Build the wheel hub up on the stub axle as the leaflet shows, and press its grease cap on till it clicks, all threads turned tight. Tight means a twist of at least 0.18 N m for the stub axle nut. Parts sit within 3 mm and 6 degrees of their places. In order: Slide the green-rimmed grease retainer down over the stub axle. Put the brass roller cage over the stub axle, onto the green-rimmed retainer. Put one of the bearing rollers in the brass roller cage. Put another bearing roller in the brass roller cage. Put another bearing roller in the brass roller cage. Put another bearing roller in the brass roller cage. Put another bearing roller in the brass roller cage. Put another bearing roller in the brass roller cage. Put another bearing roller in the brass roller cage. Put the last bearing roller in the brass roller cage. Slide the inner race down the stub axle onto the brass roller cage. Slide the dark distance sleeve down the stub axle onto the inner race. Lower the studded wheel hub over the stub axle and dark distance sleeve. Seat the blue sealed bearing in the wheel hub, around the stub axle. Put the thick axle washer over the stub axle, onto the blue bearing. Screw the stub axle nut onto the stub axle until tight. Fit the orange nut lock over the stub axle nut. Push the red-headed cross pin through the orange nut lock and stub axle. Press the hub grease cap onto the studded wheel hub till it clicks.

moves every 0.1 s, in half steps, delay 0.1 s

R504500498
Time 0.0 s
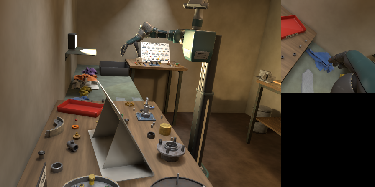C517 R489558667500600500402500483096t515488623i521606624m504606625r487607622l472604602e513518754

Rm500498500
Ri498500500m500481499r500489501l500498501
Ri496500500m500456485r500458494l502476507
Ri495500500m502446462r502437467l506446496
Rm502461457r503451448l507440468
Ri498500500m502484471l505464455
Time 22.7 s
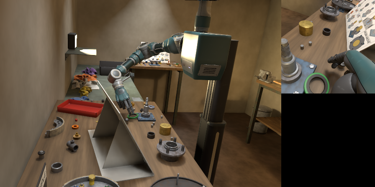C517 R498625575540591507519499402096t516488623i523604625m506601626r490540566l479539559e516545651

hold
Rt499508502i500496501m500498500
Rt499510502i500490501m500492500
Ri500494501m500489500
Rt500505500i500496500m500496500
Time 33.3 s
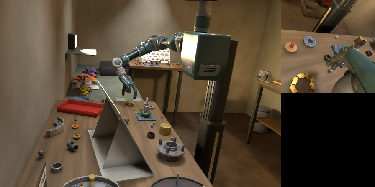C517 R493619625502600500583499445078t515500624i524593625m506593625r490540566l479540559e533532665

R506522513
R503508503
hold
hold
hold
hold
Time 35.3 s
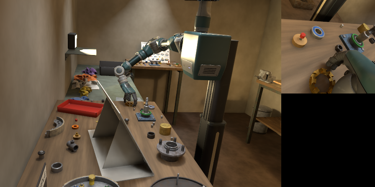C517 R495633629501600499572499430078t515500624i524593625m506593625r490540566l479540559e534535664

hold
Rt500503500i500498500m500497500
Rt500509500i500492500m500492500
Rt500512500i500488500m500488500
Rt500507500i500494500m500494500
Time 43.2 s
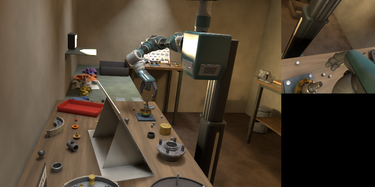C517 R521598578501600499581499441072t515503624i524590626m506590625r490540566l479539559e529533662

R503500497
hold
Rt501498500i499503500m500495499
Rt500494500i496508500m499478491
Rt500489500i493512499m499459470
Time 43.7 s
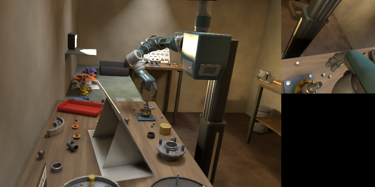C517 R521598578501600499581498441072t515502624i523592626m506586624r490540566l479539559e529533662

Rt500487499i493511498m500463456
hold
Ri498503499
Rm501498493
Rm500500495
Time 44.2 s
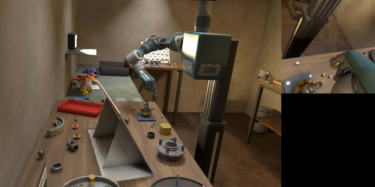C517 R521598578501600499581498441071t515488623i515606624m506544579r490540566l479539559e529533662

R497500499500502500500t500507501i500497501
R475508503502512499500t500513502i500492502
R447516509502526499500t500514500i500489501
R421522514504540498500t500512494i500488499
R403526518504550498500t500511488i500489493e500498500
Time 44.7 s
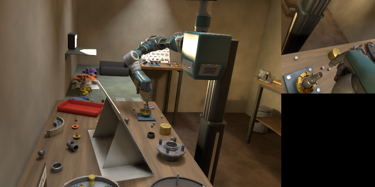C517 R514601580502600500573498432052t515502624i515595625m506544575r490540566l479539559e529533662

R392530523503554497500t501511484i500487485e495498498
R385532528503556497500t501509488i501488485e491504495
R385532537503558497500t501512493i501490490e490508493
R386530543503558497500t501510498i501490497e488506492
R387530551501558497500t500504499i500494499
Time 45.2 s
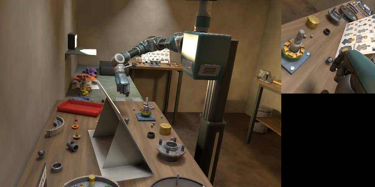C517 R485609587506600501532499405024t517521607i516575608m506544575r490540566l479539559e527534661

R389530556502556499500i501495500
R393530564501556497500t500499500
R397528568501554497500t500501500
R402528575501552497500
R406528580501552497500t500502500i500496499m500500499r500500499l500500499
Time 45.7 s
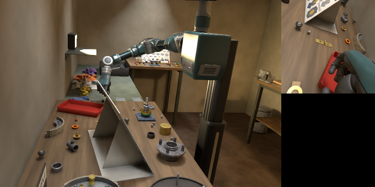C517 R457617604510599498483499401018t517524606i517568608m506544574r490540566l479539559e523537658

R413528583499550498500i500499500m501500500r500500499l501500500
R418526581499546498500i500498499e467520471
R430524573499540498500t501502500i500501500r500500501l500500501
R439520560499534498500
R457524546500526500500
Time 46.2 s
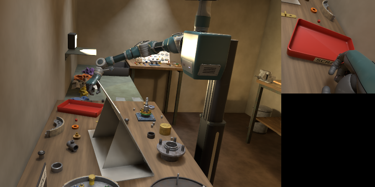C517 R435624624511599492445500416014t517526606i517567607m507544574r490540566l479539560e516542652

R472524530500518500500
R489516514
hold
R503498497
hold
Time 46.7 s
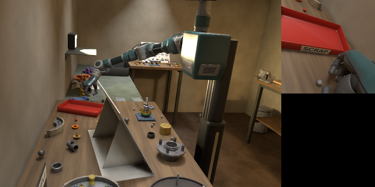C517 R430628630511599491437500423014t517527606i517567608m507544574r490540566l478539560e512547646

R504500498
R506512493
R506522489
R506528489
R506524493
R506520493
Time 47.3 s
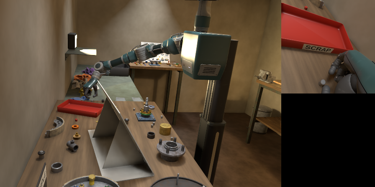C517 R430632628511599491437500422014t517527606i517567608m507544574r490540566l478539560e511549645

R505514496
R504508498
hold
hold
Rt500502500i500497500
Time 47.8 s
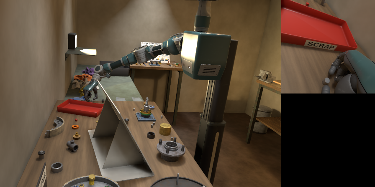C517 R430636628511599491437500422014t517527606i517567608m507544574r490540566l478539560e510552643

Rt500505500i500495500
hold
Ri501495500
Rt500502500i501495500
Ri501495500
Rt500502500i500495500
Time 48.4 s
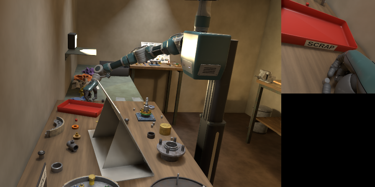C517 R430636628511599491437500422005t517532607i518560608m507544574r490540566l478539560e510551643

Rt500503500i500495500
Rt500504500i500495500
Rt500501499i500499499r500500499
Rt501503497i501497497m499500498r500500498l501500498
Rm500500497r500500497l501500497
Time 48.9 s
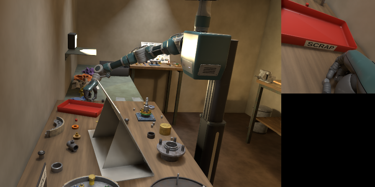C517 R430636628511599491437500422001t517534607i518556609m507544574r490540566l478539560e510551643

Rt501505498i501495498m500500497r500500497
Rt500505498m500500497r500500497l500500497
Ri501494498m500500497r500500497
Rt500506497i501493497m500500497r500500497l501501498
Rm500500497r500500497l501501498
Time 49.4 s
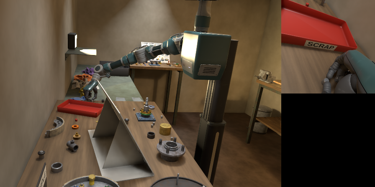C517 R430636628511599491437500422001t518534606i519556608m506544570r490540562l479539556e510551643

R504496498
R505482498m500500497r500501497l500500498
R508462494
R524442485m500500497l500501498
R545430473e544444559
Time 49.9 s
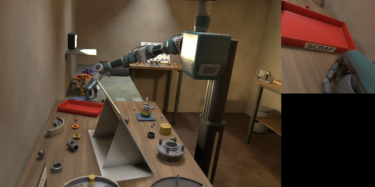C517 R431632628511599491437500422001t518534607i519555608m507544565r490541558l479540553e512549646

R569424462500498500500m500501498r499501499l500501499
R586424452
R599430442500496500500
R604436438i501493496r500502499
R609450435499496498500
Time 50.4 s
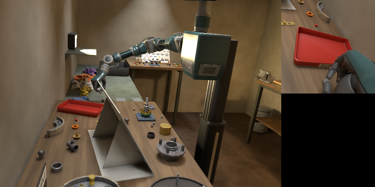C517 R448615618510599492438500422001t518534607i519555608m507545563r490542556l478541551e528534662

R611462435499496498500
R615480433499494498500
R617494434
R617508434499496498500
R618516436499496498500
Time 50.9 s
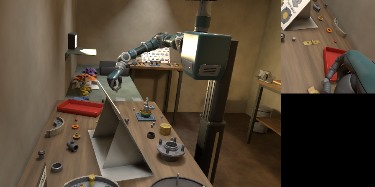C517 R476607602510599492440500420001t518534607i519555608m507545563r490543556l478541551e545526669

R613526440499496498500
R608530443500496500500
R595530448
R581528457500498500500
R560530467
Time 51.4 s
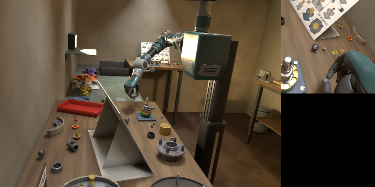C517 R503613588511599492443500418001t518534607i519555608m507545563r490543556l478541551e551524671

R540532477499498498500
R520522486
hold
R503500497
hold
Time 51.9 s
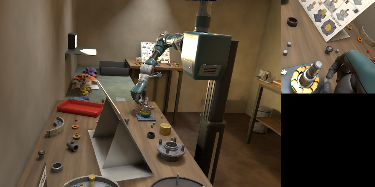C517 R512619583512599492444500417001t518534607i519555608m507545563r490543556l478541551e548527670

R503500497
R506506495499500503500
R513512494497500503500
R515514493497500503500
R510514493
R506514495
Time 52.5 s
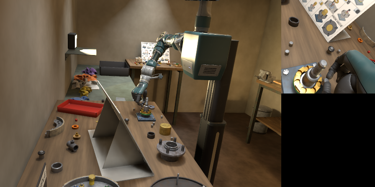C517 R514620583510599491444498417001t518534607i519555608m507545563r490543556l478541551e548527670

R505512496
hold
R504502498
hold
hold
hold
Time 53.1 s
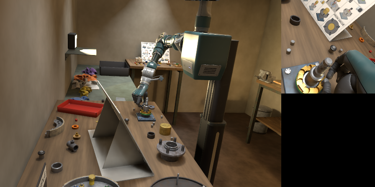C517 R515623582510599490444498417001t518534607i519555608m507545563r490543556l478541551e547528670

Rt500506498i502493495
hold
R503502497
hold
hold
hold
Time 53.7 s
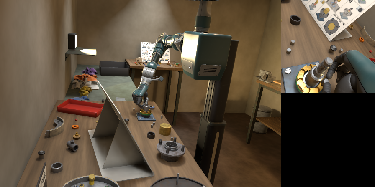C517 R515623582510599490444498417001t517533607i520555607m507545563r490543556l478541551e547528670

R500490500
R498482501
R493482503
R487488506t501507496i500494497
R486492508
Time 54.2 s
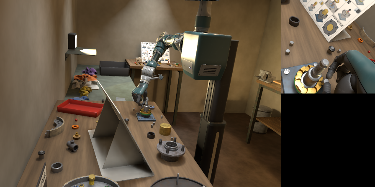C517 R514621583510599491444498417001t517533607i520555607m507545563r490543556l478541551e548527670

R490494507
hold
R499498498
hold
hold
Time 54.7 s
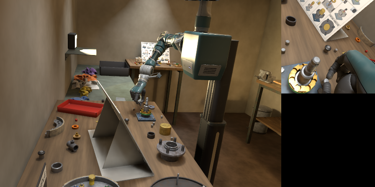C517 R511619585510599490444498417001t517534607i519555608m507545563r490543556l478541551e549526670

R511506491505500496500
R518510485510500493500
R519512483514500492500
R516510486512500492500
R511510491506500495500
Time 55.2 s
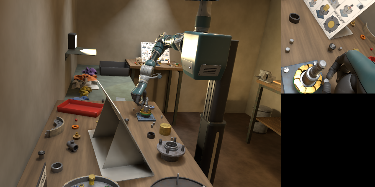C517 R514621583515599497444506418001t517534607i519555608m507545563r490543556l478541551e546528669

R506512495
hold
hold
hold
R502500499
R502502499
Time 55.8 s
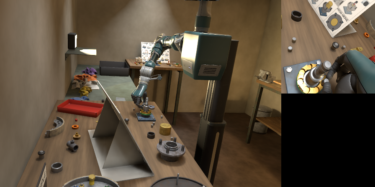C517 R514623582516599499444508418001t517534607i519555608m507545563r490543556l478541551e544530669

R504506498
R503506497
R503504497
hold
hold
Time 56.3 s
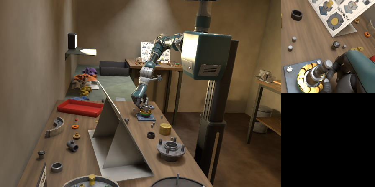C517 R515624582516599499444508418001t517534607i519555608m507545563r490543556l478541551e544531668

R502500499
hold
R502502499
R501504497t501506497i501496498
Rt500502499i500498499
Rt500499500i500501500
R504500498t500498500
Rt500497500i500503500
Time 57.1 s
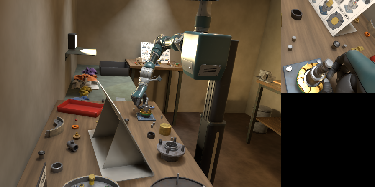C517 R514625582516599499444508418002t518533607i519555608m507545563r490543556l478541551e543531668

Rt500496500i499507500m500499505r500499502l500498502
Rt500499500m500498507r500498506l500498505
Rm500498507r500499504l501498505
R501498497i500502500m500500506r500497504l501500502
R500486500t500500499m500501504r500498504l501500502
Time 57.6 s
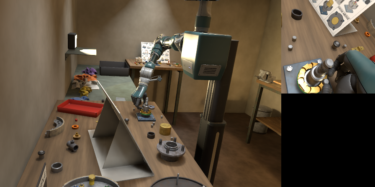C517 R515625582516599499444508418007t518530607i518562608m507543569r490541560l478539555e543531668

R496474502i500501500m500501503l500500502
R492470506
R490474507r500500502l500500502
R493484503r500501502
hold
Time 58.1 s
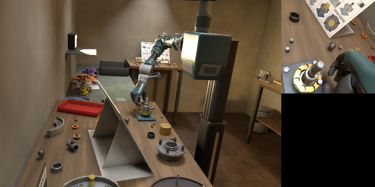C517 R513619584516599499444508418008t518530606i518564608m507544574r490539565l478539558e546528669

hold
hold
R478502510500506500500t499496501i499504500
R451504522500512500500
R423504535498518501500t500497500
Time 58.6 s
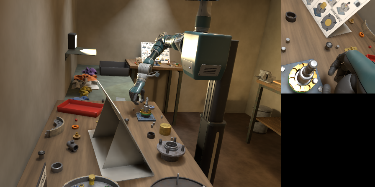C517 R509619585516599498442508419012t517528607i517566608m507544574r490540566l479539559e546528669

R411506540498522501500
R398506546499524503500
R392506549499526503500
R389506550498526505500
R389506550498526505500
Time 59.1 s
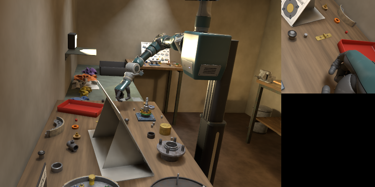C517 R484621597515599494426506433014t517526606i517568608m507544574r490540566l479539559e543529668

R389506550499526503500
R389506550499528503500
R389506550499528503500
R389506550500528504500e454518477
R389506550500526504500
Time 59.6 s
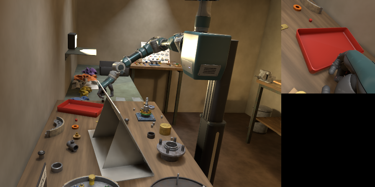C517 R454623610511599489412504452014t517526606i517568608m507544574r490540566l479539559e534535664

R391506549500526504500
R395506550500526504500
R400506545502526504500
R411504540502522504500
R425506534502518504500
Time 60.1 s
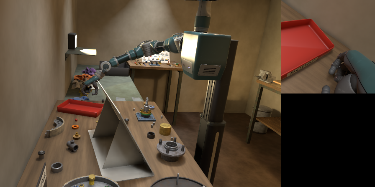C517 R426625623505599486404501473014t517526606i517568608m507544574r490540566l479539559e521541656

R445512525501514502500
R465518516501510502500
R484514507
hold
hold
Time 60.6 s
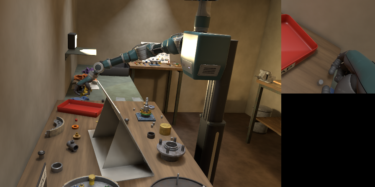C517 R415628628503599486402500482014t517526606i517568608m507544574r490540566l479539559e512547647

hold
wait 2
R503496497
R503494497
hold
hold
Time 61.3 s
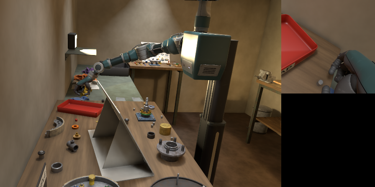C517 R415628628503599486402500482014t517526606i517568608m507544574r490540566l479539559e512547647

hold
R502510495
R500524491
R500530491
R499526494
R501520497
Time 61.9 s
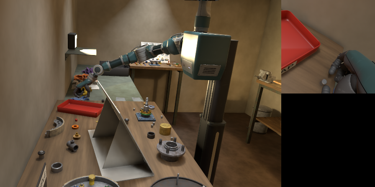C517 R414633627503599486402500482014t517526606i517568608m507544574r490540566l479539559e511550645

R503514497
R504506498
hold
hold
Rt500503500i500497500
Rt500505500i501495500
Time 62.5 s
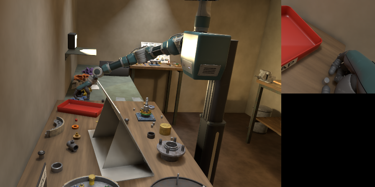C517 R414636627503599486402500481014t517526606i517568608m507544574r490540566l479539559e511552643

Ri501495500
Ri501495500
Ri500495500
Rt500502500i500495500
Rt500503500i500495500
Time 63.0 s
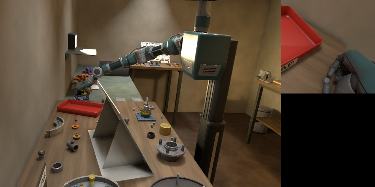C517 R414636627503599486402500481005t517532606i518560608m507544574r490540566l479539559e511552643

Rt500503500i501495500
Rt500503500i501494500
Rt500500499i500498498
Rt501503498i501497497m500500498r500500498l500500499
Rm500500497r500500497l501500497
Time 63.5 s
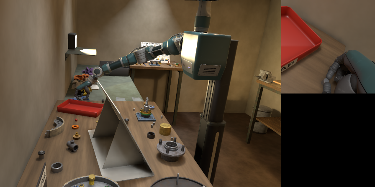C517 R414636627503599486402500481001t517533607i519555609m507544574r490540566l479539559e511552643

R503498497t501505498i501496498m500500497r500500497
Ri500495498m500500497r500500497l501501497
Rt501506497i501494497m500500497r500500497
Ri501493497m500500497r500500497l500500498
Rm500500497r500500497l500500498
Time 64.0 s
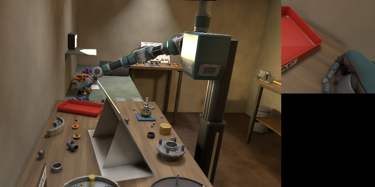C517 R414636627503599486402500481001t518534606i519555608m507544569r490540562l479540555e511552643

R503496497
R505482498m500500497r500501497l500501498e498486505
R511464495500498500500
R530454484501488502500
R555458471500476500500t500507497m500501498r499501499l500501499
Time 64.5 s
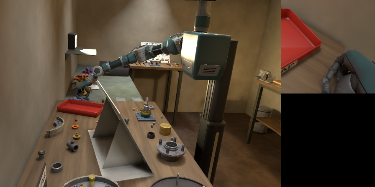C517 R414633627503599486402500481001t518534607i519555609m507544565r490541557l479541552e511549645

R582468458500464500500
R601478446500454500500
R611484439500448500500r500502499
R613484438500448500500
R613484438500448500500
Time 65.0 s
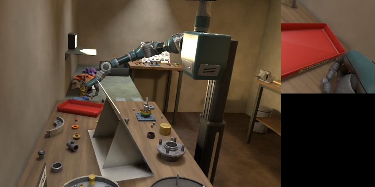C517 R435626616506599488413500451001t518534607i519555609m507545563r490542556l478542551e523543657

R615484439499446498500e535480524
R614484437499446498500e529478520
R614486437499446498500
R614486437500446500500
R615486439499446498500
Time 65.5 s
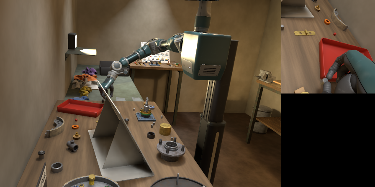C517 R463622601511599493444500417001t518534607i519555609m507545563r490543556l478542551e532537663

R615486439499448498500
R613486440499448498500
R611486439500448500500
R606486443500452500500
R593488449500458500500
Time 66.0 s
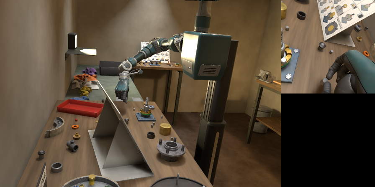C517 R492618586513599498488500401001t518534607i519555609m507545563r490543556l478542551e536536665

R580492457499464498500
R560502467499472498500
R542512477500480500500
R523512487500490500500
R511504495
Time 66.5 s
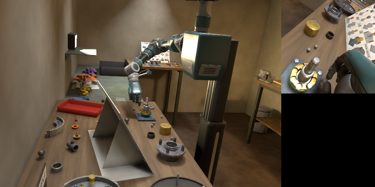C517 R510618577513599502517500401001t518534607i519555609m507545563r490543556l478542551e534539664

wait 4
R501500497
hold
hold
R502500499
hold
hold
R507506497497500503500
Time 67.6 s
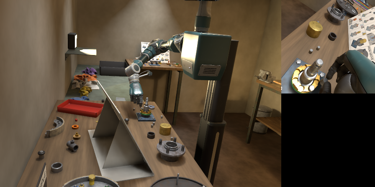C517 R511619577513599502518500402001t518534607i519555609m507545563r490543556l478542551e534539664

R512510497494500507500
R514514496494500507500
R510514498495500504500
R507514497
R504510498
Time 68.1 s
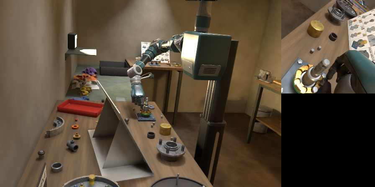C517 R513621576510600499518497402001t518534607i519555609m507545563r490543556l478542551e535539664

R503506497
hold
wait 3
R504500498
R504504498
R503506497
